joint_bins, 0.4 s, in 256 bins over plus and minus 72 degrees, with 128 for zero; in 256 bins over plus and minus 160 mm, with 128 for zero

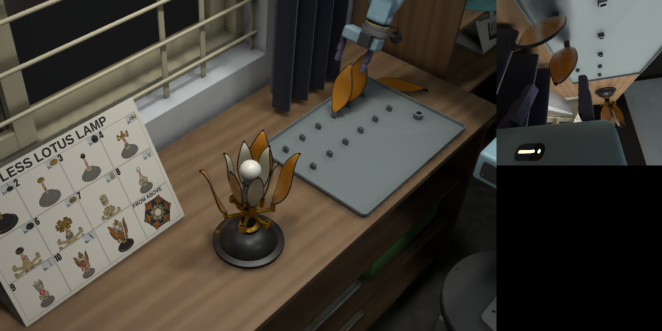R joints 20 51 37 105 -23 33 -80, 569 120 161, 1 36 -93, -100 1 -1, 68. Torso joints 532. Base. Camera -189 1396 1139, 49 -55 -67, -73 -68 2

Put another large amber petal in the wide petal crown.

122 134 123 126 128 122 133 242 128 128 128 128
